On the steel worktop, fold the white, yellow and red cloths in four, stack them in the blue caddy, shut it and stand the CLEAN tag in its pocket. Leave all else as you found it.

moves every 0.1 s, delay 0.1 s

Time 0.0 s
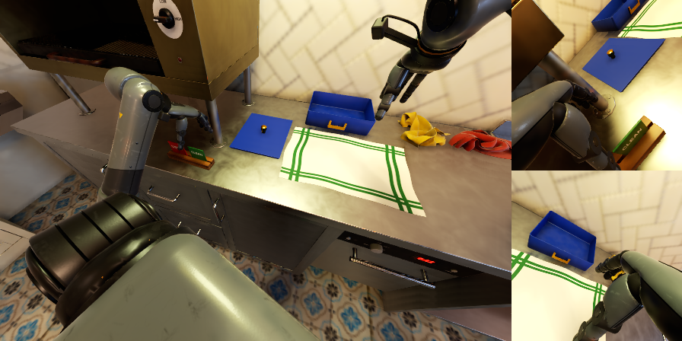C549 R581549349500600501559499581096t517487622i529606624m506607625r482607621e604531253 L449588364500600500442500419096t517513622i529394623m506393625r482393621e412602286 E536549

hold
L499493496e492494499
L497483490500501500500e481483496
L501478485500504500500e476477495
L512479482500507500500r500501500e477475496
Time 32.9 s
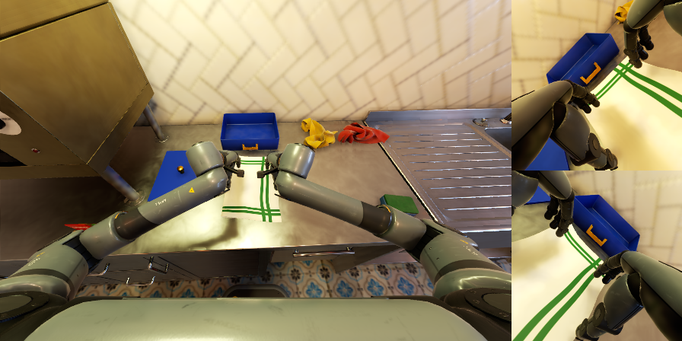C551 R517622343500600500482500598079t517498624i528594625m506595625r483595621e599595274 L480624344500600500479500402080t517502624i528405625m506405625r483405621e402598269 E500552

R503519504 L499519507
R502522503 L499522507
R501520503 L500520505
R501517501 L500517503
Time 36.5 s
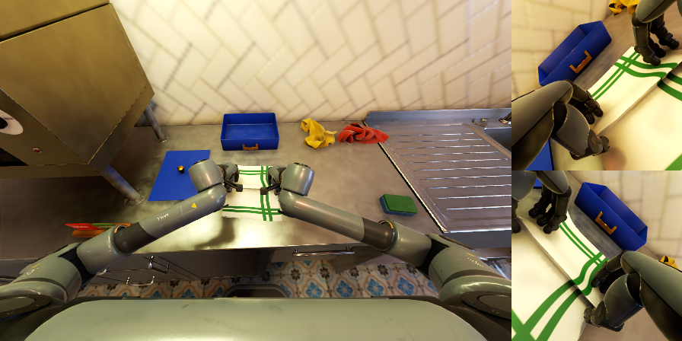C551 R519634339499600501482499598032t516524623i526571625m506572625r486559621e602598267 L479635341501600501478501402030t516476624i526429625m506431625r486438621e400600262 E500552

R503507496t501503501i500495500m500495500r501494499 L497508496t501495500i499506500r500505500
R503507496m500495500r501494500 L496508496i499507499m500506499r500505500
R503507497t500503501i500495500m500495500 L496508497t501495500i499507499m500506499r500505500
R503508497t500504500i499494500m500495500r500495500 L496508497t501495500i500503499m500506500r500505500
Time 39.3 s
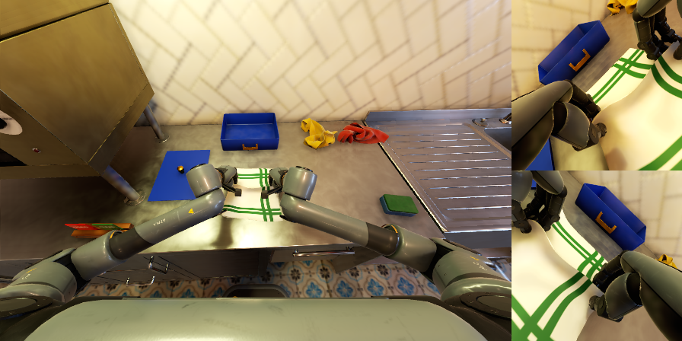C551 R519633336499600502482498598007t516541621i525565624m506565625r486557621e603598265 L478635337501600501479501402001t521458621i525440624m506440624r487444621e399600260 E500552

Li499515494
Li499516494m500510496r500501500
hold
R502505500
L497503501t500478489
L497502501
R502505499 Lm500510496
hold
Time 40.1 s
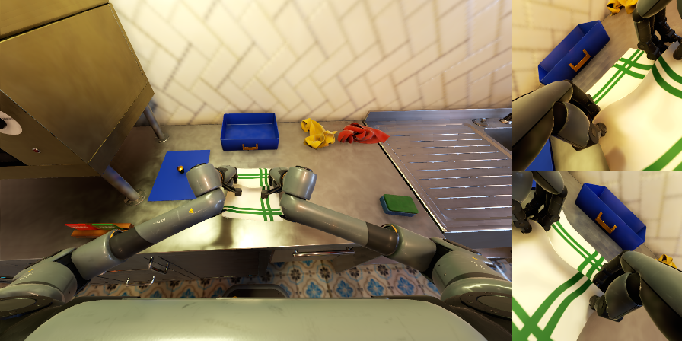C551 R519633336499600501482498598007t516542621i525565624m506565626r486557621e603598265 L478635337501600501479501402001t521458621i525440624m506441624r487445621e399600260 E500552

hold
R503504500 L497501500
R503502500
R502502500 L497500501
R502502499
R502501499 L497499501
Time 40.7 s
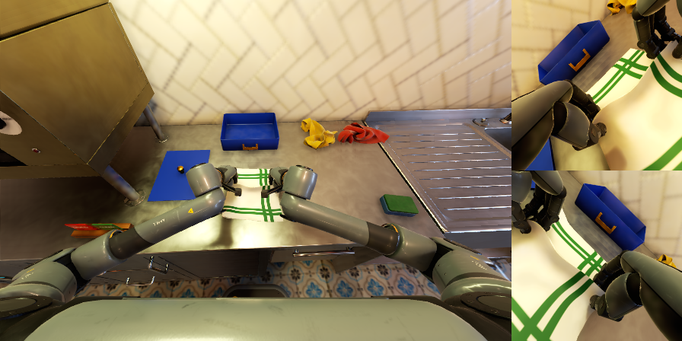C551 R519633336499600501482499598006t516543621i525565624m506565625r486557621e603597265 L478635337501600500479501402001t521457621i525440624m506441625r487445621e399600260 E500552

R503498500 L497497501r500501500
R503489500 L498487501
R502479500 L498476500
R502473500 L498471500i499517494
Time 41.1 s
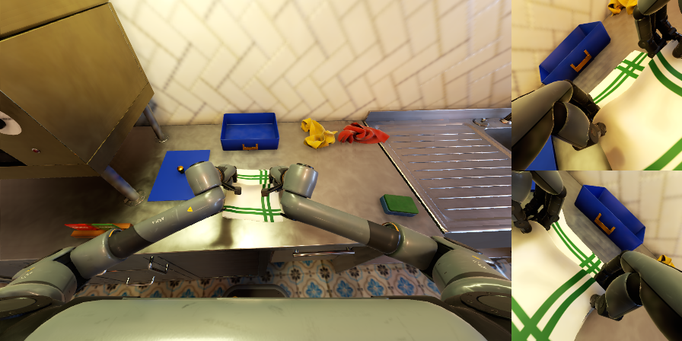C551 R520630335499600500482499598003t516544621i525565624m506563625r486557621e603597266 L478632337501600500479500402001t521457621i525439624m506441625r487446621e399599261 E500552

R502471501e501491512 L498470500m500510496
R502471500e501490513 L498470500
R502472500 L498471501
R502483500 L498482500t500478489i499518493m500511495
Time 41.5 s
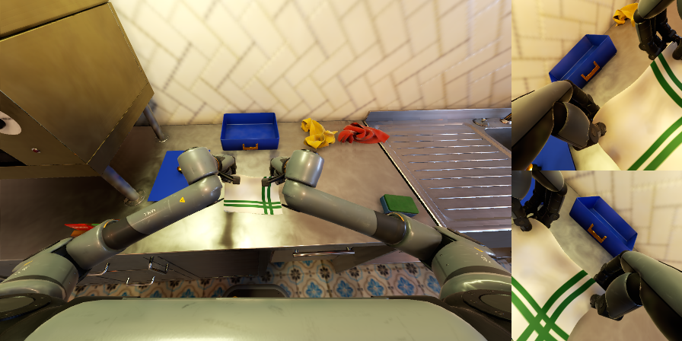C551 R520618335499600500482500598003t516544621i525564624m506563625r486557621e603594270 L478619337501600500479501402000t521457621i525439625m506441625r487446621e399597265 E500552

L498493500
R502499500
Lr500501500
hold
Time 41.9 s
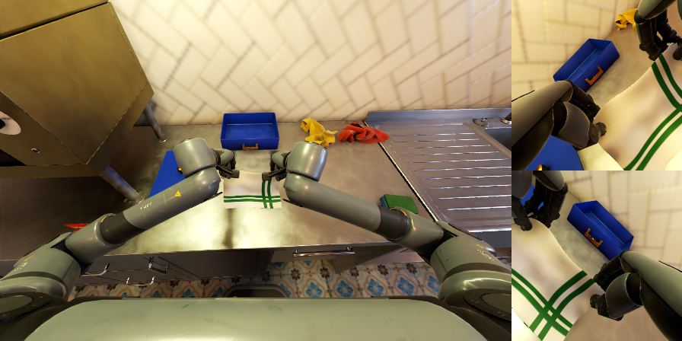C551 R520614335499600500482500598003t516544621i525564624m506563625r486557621e603593272 L478615337501600500479500402000t521457621i525439625m506441625r487446621e399596267 E500552

R502499501
R502496505501500499500 L498496503501499501500
R501491510503499500500 L497490508504498500500
R500482520507497501500 L497481515507498499500
R500474530510495502500 L497474521510497498500
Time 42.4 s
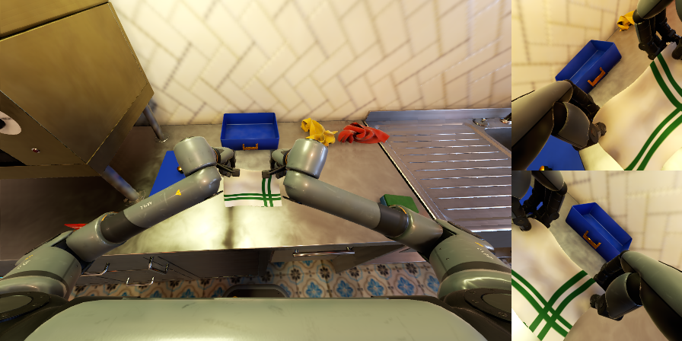C551 R519611338499600503480497598003t516544621i525564624m506563625r486557621e602591274 L478612339501600504480504402000t521457621i525439625m506441625r487447621e400595268 E500552

R500474538510495502500 L496474529510497498500e501492512
R499480543509497502500 L496479536509497499500e503491515
R499488548508498502500 L496487544507498499500
R499495551506499501500 L496495550506499499500
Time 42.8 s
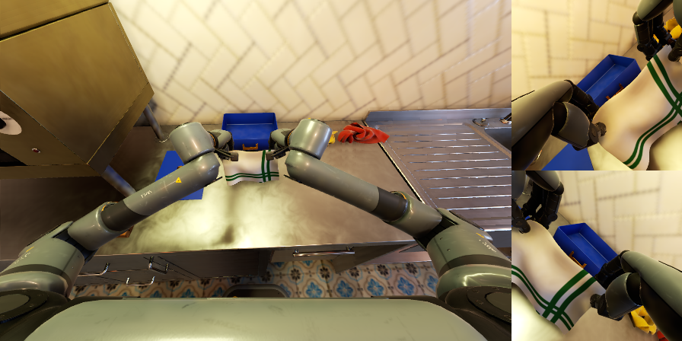C551 R518601356496598517475483595003t516544620i525564624m506563625r486557621e600588281 L477602354503598517484518403000t520457621i525439625m506441625r487447621e402593275 E500552

R499499552504500501500 L496498552505500499500
R499500553504501501500 L495499552504500499500
R499500553505501501500e483492520 L495499552504500499500
R499501552505500501500e482490520 L495500552504499500500
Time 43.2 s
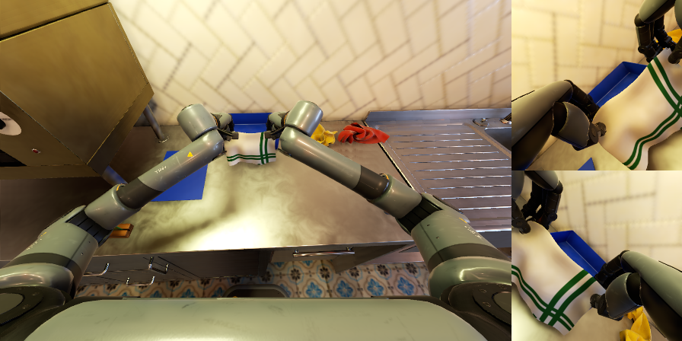C551 R517601375494598521475478594002t516544620i525564624m506564625r486557621e594586287 L476602373504597522484523404000t520457621i525439625m506441625r487447621e406591281 E500552

R499504551 L495503552504499500500
R499508551502500501500 L496507552
R499512550 L495511550e520488521
R500514548502501500500 L495514547e521487520
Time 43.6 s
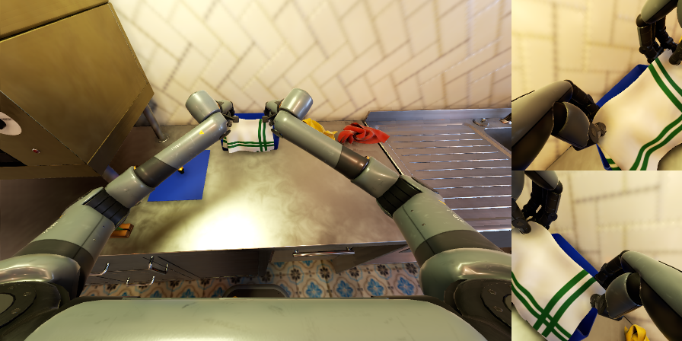C551 R516604401493597525475474593002t516545620i525564624m506564625r486557621e581581299 L474605399504596526484526405000t520457621i525439625m506441625r487447621e417585293 E500552

R500517542 L495517542
R500519537 L496518538
R501521533 L496519533
R501522529 L496521529
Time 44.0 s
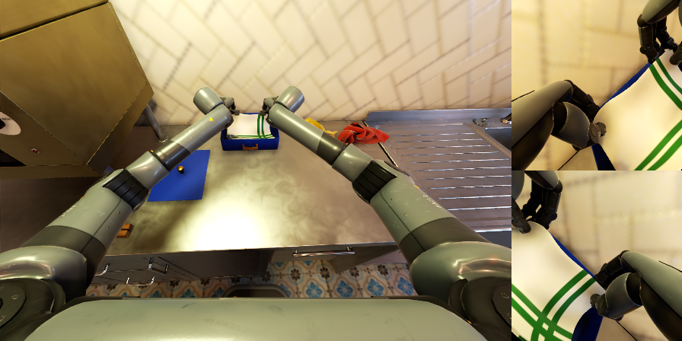C551 R515610417493596526475474593002t516545620i525564624m506564625r486557621e570578304 L474612414504596526484526405000t520457621i525439625m506441625r487447621e425581299 E500552

R501523520 L496523521
R502523512 L496524512
R502523506 L497523505
R502522502 L498522502501499500500
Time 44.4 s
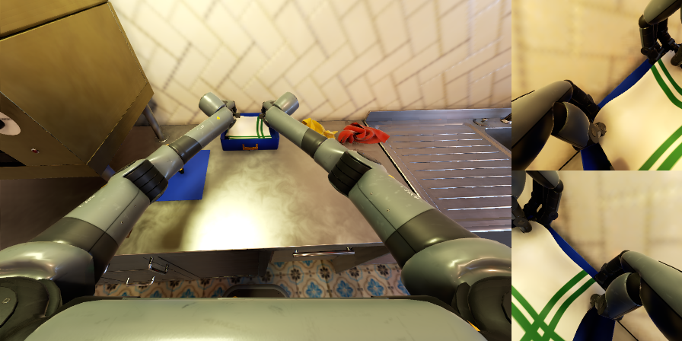C551 R515621426493596526475473593002t516545620i525564624m506564625r486557621e556574306 L473622423504596526484526405000t521457621i525439625m506441625r487447621e436579303 E500552

R503517500 L498517500
R503511500 L498511500
R503506500 L497505500
L497502500
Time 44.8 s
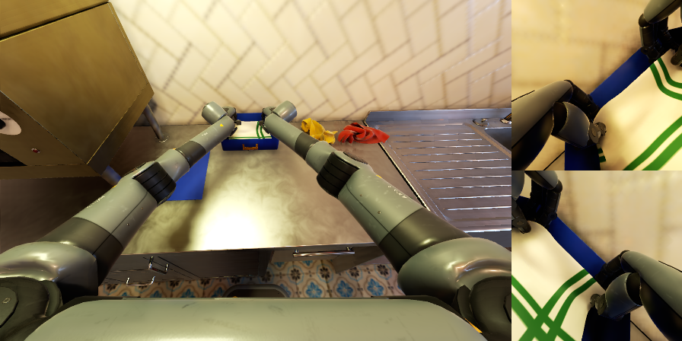C551 R515628426493596527475472593003t516545620i525564624m506563625r486557621e550574306 L473629424504596527485527405000t521457621i525439625m506441625r487447621e440580303 E500552

hold
L497501500500500500500
R502503500
hold
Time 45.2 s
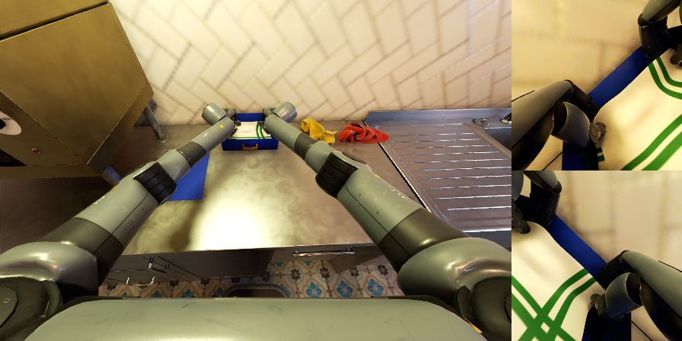C551 R515628427493596527475472593003t516545620i525564624m506563625r486557621e549574306 L473630424505596527484528405000t521457621i525439625m506441625r487447621e440580303 E500552

hold
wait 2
Re505497501
hold
Re508494503
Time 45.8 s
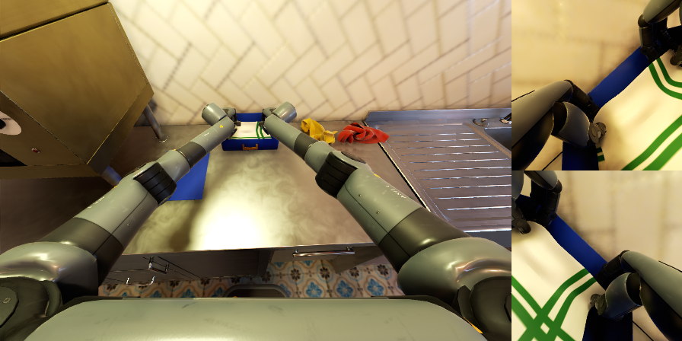C551 R514628427493596527475472593003t516545620i525564624m506563625r486557621e550574307 L473630424505596527484528405000t521457621i525439625m506441625r487447621e440580303 E500552

Re510493504
Re508492503
Re506492503
Re505491503
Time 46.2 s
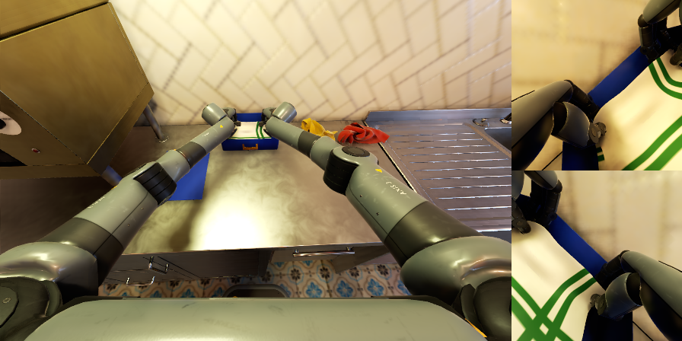C551 R514628427493596527475472593003t516545620i525564624m506563625r486557621e553570308 L473630424505596527484528405000t521457621i525439625m506441625r487447621e440580303 E500552

R503502500501500499500t504519491 Lt500479490
R503502499506500498500t503510496i499488497m500492497r500502500e516503499 Lt499488495i499512496m500506497r500496500
R502503498511499497500t502494501i500496499m500498498r499506500 L497500501t497504501i500502499m500498499r499490500
R502499505509499498500t501484503i500501500m500502499r499508500 L497495508t496515503i500496500m500493500
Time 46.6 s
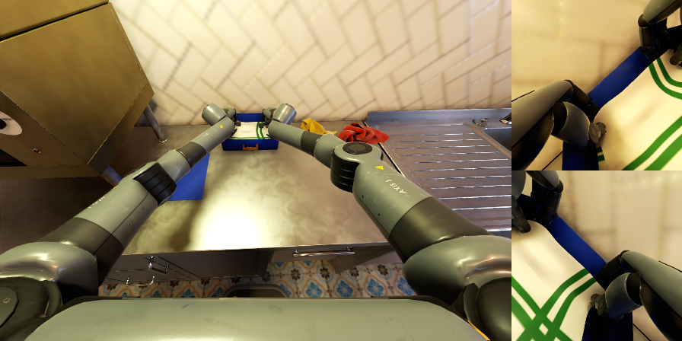C551 R515628427494595531474469591003t516544620i525564624m506564625r486558621e557570308 L473630424505596527484528405000t521457621i525439625m506441625r487447621e440580303 E500552

R502493515t500483503i500501500m500503499 L497490516t496516502i500495499m500493499r499492500
R498488515t499487502i500503501 L499487516t498514501i501494500r499494500
R498487510t500495500 L498488509t499505500i500497500m500498500
R499491505r500501500 L498488505
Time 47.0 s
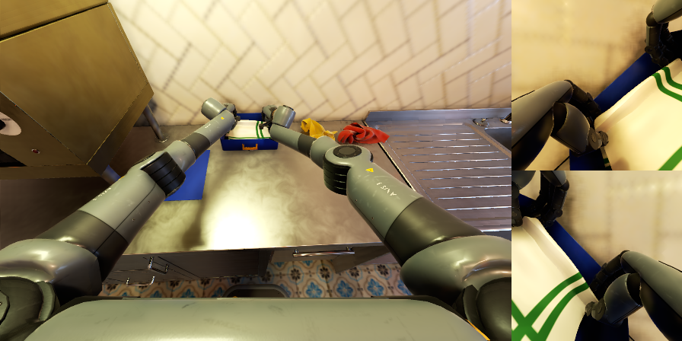C551 R515626431495592538473462589021t517528624i525565624m506566624r486566621e550570308 L473627429504596527484527405020t517472623i525434624m506438623r486436621e447574306 E500552

R497495503499499499500t500501500e490489501 L500490505t500499500i500501500m500496501
R500493505499500499500m500502501e491486502 L500491506m500497501
R505490505e500489503 L500490504m500498501
R504486504e515492504 L499486503
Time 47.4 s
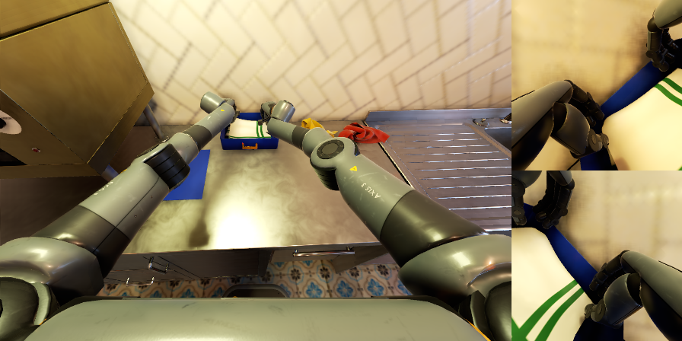C551 R514622433496593538472463588021t517527623i525566625m506563624r486566621e544566309 L472622431504596527485527405021t516473623i525434625m506437624r486434621e450570308 E500552

R502488502500500500500 L499485502m500494501
R501485503 L499486502m500493501
R500488502 L499485502r500498500
R502487500 L499481500m500491501
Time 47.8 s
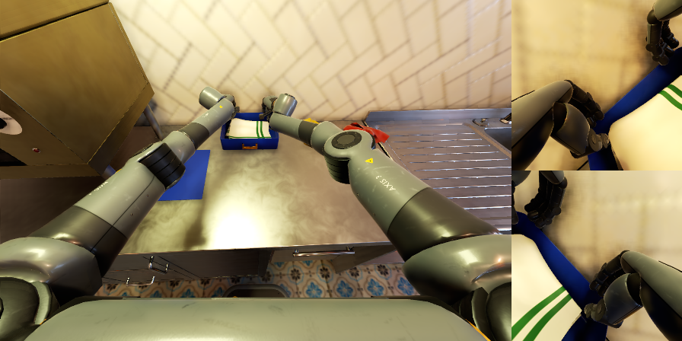C551 R515615434496592538473462588022t517527624i525566625m506566625r486566621e552562311 L472617431504596527485528405021t516473623i525434625m506438624r486435621e446570308 E500552

R506480494499501501500 L498474493499500500500
R512475488499502501500 L497470483498500500500m500491501
R519475480498502500500 L497472471497500500500m500498500e458510489
R524479473497503500500 L496476462496499500500m500503500e458510486
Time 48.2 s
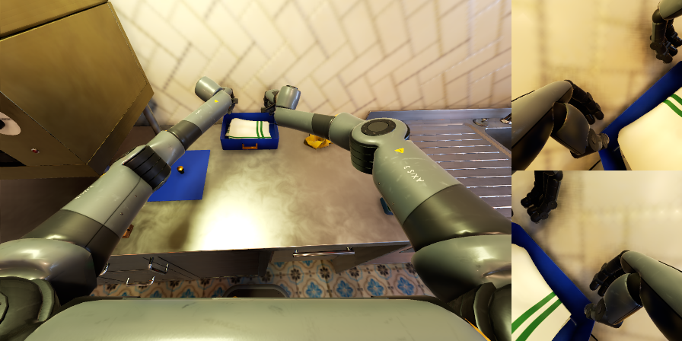C551 R518608431496593538474463589022t517527624i525566625m506566625r486566621e564556311 L471608427504596527485527405025t516473623i525434625m506429625r486433621e436572306 E500552

R528484469496504500500 L494481455496499501500m500505499r500501500
R531489468495505500500 L494486451495499501500m500504500
R533492469495505500500 L494488450494499499500m500502500
R534495471494505500500e535481481 L493489451494499498500
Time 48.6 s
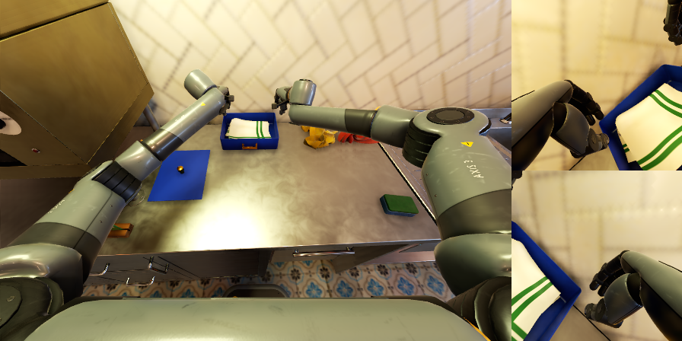C551 R530600419499594534480467592022t517527624i525566625m506566625r486566621e586548306 L469599410503597522486522403023t516473623i525434625m506433624r486434621e419577299 E500552

R536498475493504500500 L491492451494500496500
R538501479492504500500 L489495450493500494500
R539504483491504500500 L487497450492501492500
R539506486490504500500 L486499450491501490500e471506467
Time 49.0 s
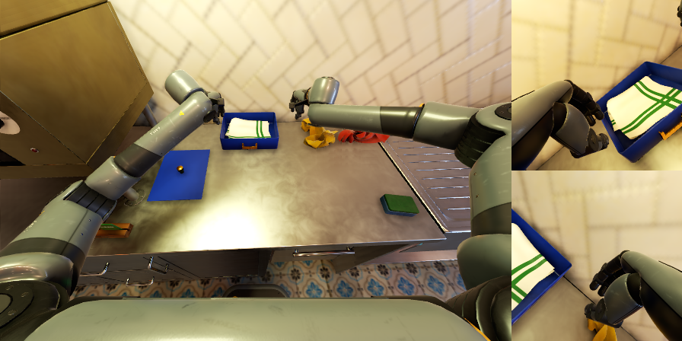C551 R545598408501597526486475596022t517527624i525566625m506566625r486566621e599541298 L465595388509599515489516402023t516473623i525434625m506434625r486434621e407582289 E500552

R540508487490503500500 L486500450491501489500
R540508488490503500500 L485500450491502489500
R540507488490504500500 L485501450491502489500
R535505490492503500500 L488501456492501490500
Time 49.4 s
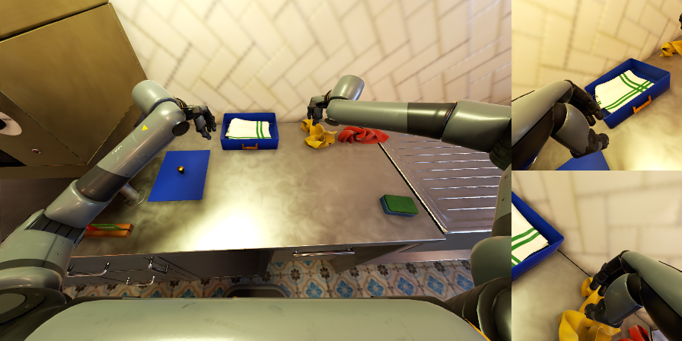C551 R563602401501599512491489599022t517527624i525566625m506566625r486566621e605537293 L460595367525597503488506401023t516473623i525434625m506434625r486434621e395586273 E500552

R520503494495502500500 L493500474
hold
hold
R500501501500500500500
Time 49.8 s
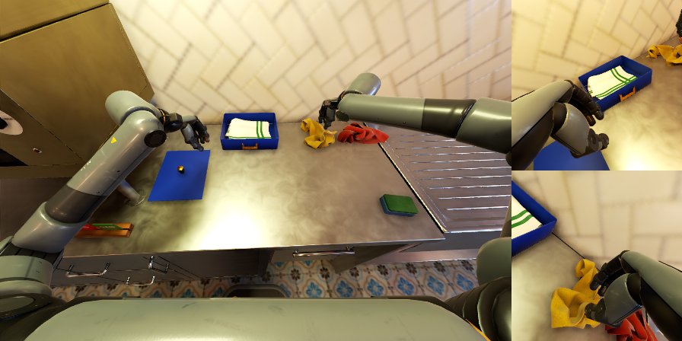C551 R572604398501600504494496600022t517527624i525566625m506566625r486566621e607536291 L456595355533594497488501401023t516473623i525434625m506434625r486434621e390588264 E500552

hold
Rt500494502i501508502m500503501r500498499
Rt500481502i502521502m500515502r501485490
Rt500469500i503533500m500526502r502473470
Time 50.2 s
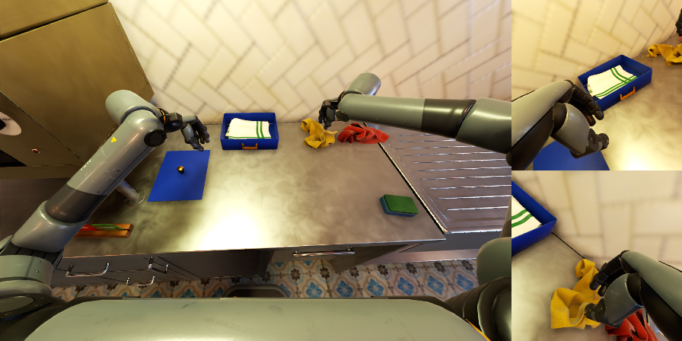C551 R572604398501600504494496600025t517526624i525568626m506567625r486566621e607536290 L456595355533594496488500401023t516473623i525434625m506434625r486434621e390588264 E500552

Rt500467497i503530497m500530500r501476459
Ri502518496m500526498r500490462
L500500499500500499500
Rm500507498r500500491
